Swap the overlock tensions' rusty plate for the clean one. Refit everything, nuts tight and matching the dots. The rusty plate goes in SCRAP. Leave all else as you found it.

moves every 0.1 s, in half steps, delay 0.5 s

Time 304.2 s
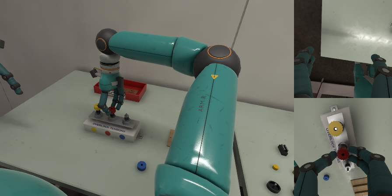C533 R475597371500600500536500593025t500478645i512520646m488520646e538537331 L387577365501600501599500485126t500575645i512426647m488426647e330536318

R500500500500384500500e501514504
R500500500500384500500i500501500
R500500500500384500500e503514503
R502502499500384500500
R500500500501384502500e500510503
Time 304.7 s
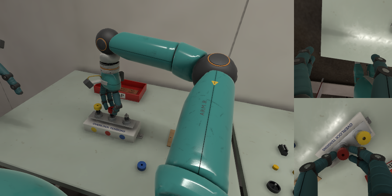C533 R475597371500600500425500567026t500478645i512521646m488521646e539543333 L386577365501600501599500485126t500575645i512426647m488426647e330536318

R500502500503384500500
R500498500503384500500
R500498500500384500500m500501500e498512504
R500502500500384500500
R500502500502382499500e501510502
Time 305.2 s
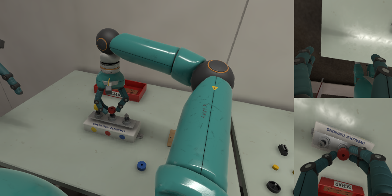C533 R475597371500600500406500465027t500478646i512522646m488521647e539546334 L387577365501600501599500485126t500575645i512426647m488426647e330536318

R499502498503384500500
R498500501501384502500
R500500500500384500500e497510503
R500500500500392500500t500500499
R500498500500432500500
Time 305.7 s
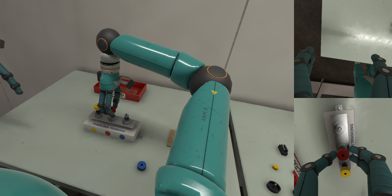C533 R475597371500600500478500403027t500478646i512522646m488522647e540549335 L387577365501600501599500485126t500575645i512426647m488426647e330536318

hold
hold
hold
Rt500504500i500496500m500495500
R500500500500506500500
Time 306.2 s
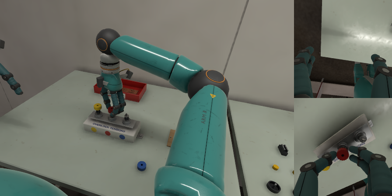C533 R475597371500600500572500430027t500477646i512522646m488522647e539553336 L386577365501600501599500485126t500575645i512426647m488426647e330536318

R500500500500518500500t500499500i500496500m500495500
R502500499500536500500t500501500i500499500m500499500
R502500499500570500500t500507498i500497499m500496498e502488496
R500500500500600500500t500517494i500490496m500489495
R500500500500612500500t500524490i500484494m500483493
R502500499499616498500e502486496
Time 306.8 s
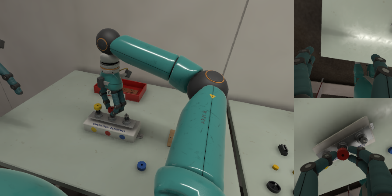C533 R475597371500600500570500429023t500478646i512518646m488518647e539553336 L386577365501600501599500485126t500575645i512426647m488426647e330536318

R502498499497616500500t500522490i500485494
R502498499498616501500
R502498499500618500500t500521491i500486495e500488497
R500498497499616498500t500520491m500486495
R499498498497616500500e497484497
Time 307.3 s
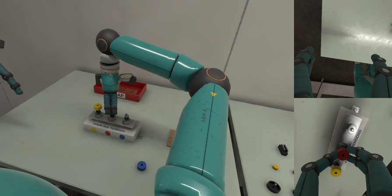C533 R475597371500600500501500400017t500481645i512516645m488515645e539551335 L386577365501600501599500485126t500575645i512426647m488426647e330536318

R499498498498616501500
R499498498500616500500t500519492i500486495e500482494
R499498498500616500500i500487495m500487495
R500498500498616501500t500518492
R500498500498616501500e499484496
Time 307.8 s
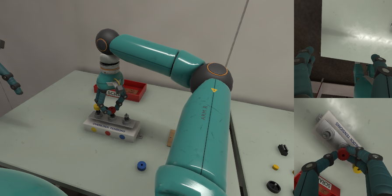C533 R475597371500600500412500453016t500482645i512516646m488515645e539548334 L386577365501600501599500485126t500575645i512426647m488426647e330536318

R500498500499618498500
R500498500499618498500e495476494
R500498500498616501500
R500498500500616500500
R500498500500616500500
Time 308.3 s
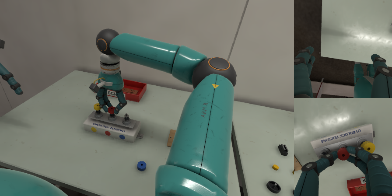C533 R475597371500600500425500566017t500482645i512516646m488515646e539543333 L387577365501600501599500485126t500575645i512426647m488426647e330536318

R500498500498616501500e496478493
R501498502498618501500
R501498502499612498500
R501498502499586498500
R500500500500478500500e503504500
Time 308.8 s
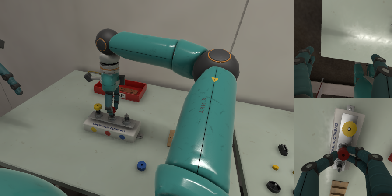C533 R475597371500600500524500597017t500482645i512516646m488515646e539539332 L386577365501600501599500485126t500575645i512426647m488426647e330536318

hold
hold
Rm500489496
hold
Rt500513495i500491497m500492498
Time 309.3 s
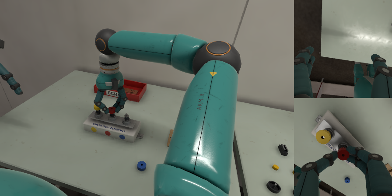C533 R475597371500600500576500565017t500481645i512516646m488515645e538535331 L386577365501600501599500485126t500575645i512426647m488426647e330536318

R500500500500498500500t500504499i500497499m500498499
R500500500500496500500t500499500i500501500m500501500
R500498500t500498500i500502500m500502500
Rt500497500i500503500m500503500
R500494500t500496500i500505500m500505500
R500488500t500494500i500507500m500509500
R500480500t500496500
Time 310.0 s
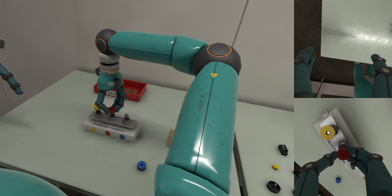C533 R475597371500600500570500571018t500481645i512517646m488515646e538536331 L387577365501600501599500485126t500575645i512426647m488426647e330536318

R502472496500494500500
R511470485500474500500
R524474466500450500500m500501500
R541486443500428500500e557494468
R555496423500412500500m500500501
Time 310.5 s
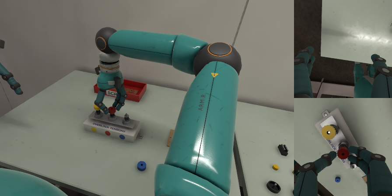C533 R475595371500600500569500572031t500475645i512523646m488522646e538535330 L386577365501600501599500485126t500575645i512426647m488426647e330536318

R561498412500406500500
R564500409500402500500
R564502409500400500500e575512440
R563506414499400498500e571510435
R555522423499396498500
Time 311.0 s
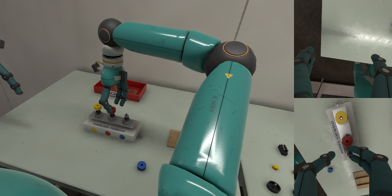C533 R482589361500600500532500595035t500474645i512525646m488525646e549533324 L386577365501600501599499485126t500575645i512426647m488426647e330536318

R544544438499394498500
R527574464499394498500
R512592484500400500500e517546498
R505584496500420500500e508538506
R502560499500444500500e502530509
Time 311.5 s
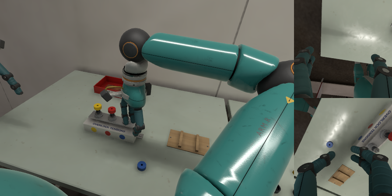C533 R498590337500600501443499582035t500474645i512525646m488526647e569538308 L386577365501600501599499485126t500575645i512426647m488426647e330536318

R499530498500470500500e500514506
hold
hold
R501500502
R501504502i500501501m500499500
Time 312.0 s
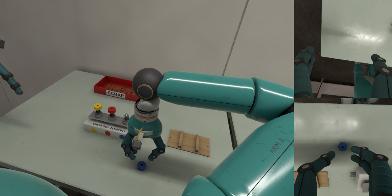C533 R504609330500600500401500514035t500474645i512525646m488526647e574547306 L386577365501600501599499485126t500575645i512426647m488426647e330536318

R501514502t500505499i500497500m500496499
R502524499t500502500i500497500m500498500
R502526499t500506499i500495499m500495499
R502520499t500500501i500499500m500499500
R502512499
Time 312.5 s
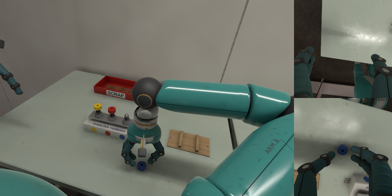C533 R504612330500600500400500501035t500474645i512525646m488525647e574549306 L386577365501600501599500485126t500575645i512426647m488426647e330536318

Rm500501501
Rt500499500m500501500
Rm500501500
Rt500506500i500496500m500495500
Rt500505500
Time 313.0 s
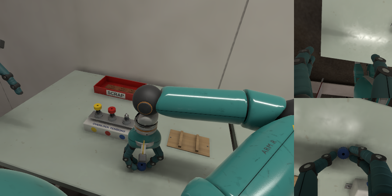C533 R504618329500600500400500501027t500478645i512522646m488522646e575552307 L387577365501600501599500485126t500575645i512426647m488426647e330536318

Rt500505500i500496500
Rt500504500i500496500m500496500
Rt500504499i500499500m500497499
Rt500508497i500495499m500494498
Rt500513494i500492497m500490496
Ri500491497
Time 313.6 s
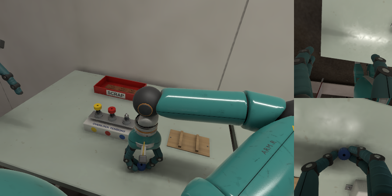C533 R504618329500600500400500501022t500480646i512519646m488519647e575552307 L386577365501600501599500485126t500575645i512426647m488426647e330536318

Rt500513495i500490496m500489496
hold
hold
R500470500500472500500i500490497
R498438501500442500500
R498412501500422500500
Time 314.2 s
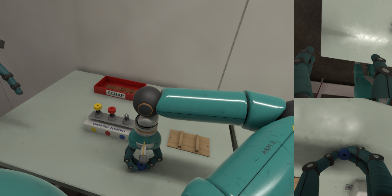C533 R504618329500600500400500501019t500483645i512519646m488518647e575552307 L386577365501600501599500485126t500575645i512426647m488426647e330536318

R498400504500408500500e493462492
R493406517500396500500e485470507
R485426534500392500500e474484528
R472454562500392500500e458500552
R463478585502394499500e450512565
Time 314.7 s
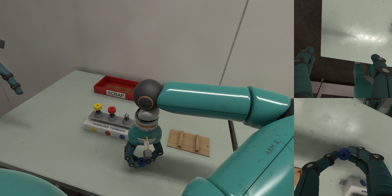C533 R504611330500600500402500480019t500482645i512518646m488518646e575549306 L387577365501600501599500485126t500575645i512426647m488426647e330536318

R459494596502398499500e441522570
R458500598503400500500e439522564
R460502594503406500500e441518554
R464504584503412500500e444518546
R476518558503426500500e461520531
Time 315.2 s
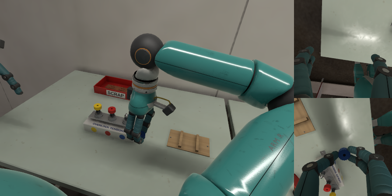C533 R499589340500600500468499405019t500482645i512518646m488518646e566545315 L387577365500600501599500485126t500575645i512426647m488426647e330536318

R486528533503444500500e480520517
R495520515501468502500
R498506504
hold
R502500499502500499500
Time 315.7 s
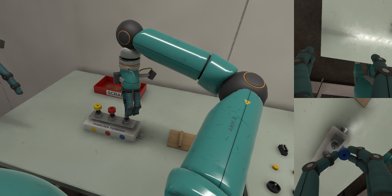C533 R489590364500600499553499415019t500482645i512518646m488518646e551550329 L386577365501600501599500485126t500575645i512426647m488426647e330536318

hold
R500500500
R498504501497500497500
R497508503498500494500
R496510501
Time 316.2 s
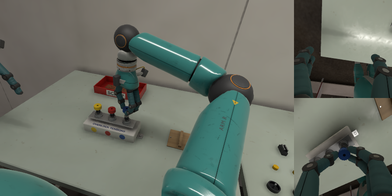C533 R488593367500600500569500427019t500482645i512518646m488518646e550552330 L387577365501600501599500485126t500575645i512426647m488426647e330536318

R499510498
R502512499
R500512500
hold
R500502500
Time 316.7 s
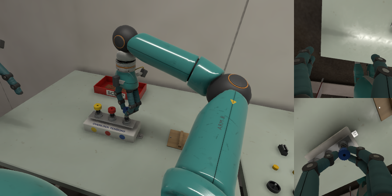C533 R488594367502600499569498428019t500482645i512518646m488518646e549552331 L387577365501600501599500485126t500575645i512426647m488426647e330536318

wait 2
R501502502499548498500
R501502502497596500500e499490498
R504502502498616501500
R504502502500618500500
R503502500499618498500e508492493
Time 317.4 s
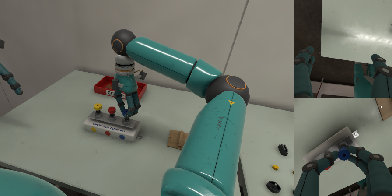C533 R488596367503600499569497428019t500482645i512518646m488518646e549553331 L386577365501600501599500485126t500575645i512426647m488426647e330536318

R503502500500620500500
R504502499500620500500e511488491
R504502499498620501500
R503502497498620501500e508484491
R503502497497618500500
